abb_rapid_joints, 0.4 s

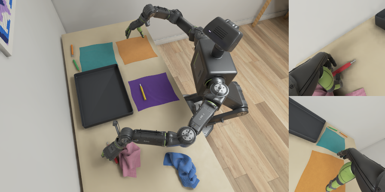R joints 79 65 -50 106 71 -90 34, 501 -337 953, 0 0 -100, 100 0 0, 96, tips 15 -12 123, 21 106 124, 4 106 125, -13 107 122, -28 104 102. L joints 82 51 -81 59 60 -60 43, 646 473 790, 0 -1 -100, -87 -49 0, 14, tips 17 -27 106, 17 -68 108, 6 -44 74, -10 -40 66, -22 -40 59. Torso joints 259. Base. Camera 471 728 1835, -2 -52 -85, -100 3 0
T_ROB_R: MoveAbsJ [79.0,64.8,-50.1,105.6,70.9,-90.2,33.9], vmax, fine, tool0;
T_ROB_R: g_MoveTo 96.0;
T_ROB_R: Set_thumb [14.9,-12.0,123.1];
T_ROB_R: Set_index [21.1,105.6,124.2];
T_ROB_R: Set_middle [3.9,106.3,125.3];
T_ROB_R: Set_ring [-12.5,106.7,121.6];
T_ROB_R: Set_little [-28.1,104.4,102.2];
T_ROB_L: MoveAbsJ [81.8,51.3,-80.9,59.1,60.2,-60.4,43.1], vmax, fine, tool0;
T_ROB_L: g_MoveTo 13.8;
T_ROB_L: Set_thumb [17.0,-26.8,106.2];
T_ROB_L: Set_index [17.4,-67.6,107.8];
T_ROB_L: Set_middle [6.5,-43.5,74.1];
T_ROB_L: Set_ring [-10.1,-40.2,65.7];
T_ROB_L: Set_little [-21.6,-39.6,59.0];
Set_torso [258.6];
Set_base [0.0,0.0,0.0];

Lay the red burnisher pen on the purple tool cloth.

T_ROB_L: MoveAbsJ [80.2,51.2,-80.9,58.8,59.6,-58.9,43.8], vmax, fine, tool0;
T_ROB_L: g_MoveTo 13.5;
T_ROB_L: Set_thumb [17.1,-27.4,106.2];
T_ROB_L: Set_middle [6.5,-43.6,73.7];
T_ROB_L: Set_ring [-10.2,-40.8,64.9];
T_ROB_L: Set_little [-21.3,-39.6,59.1];
Set_base [0.0,0.1,0.0];
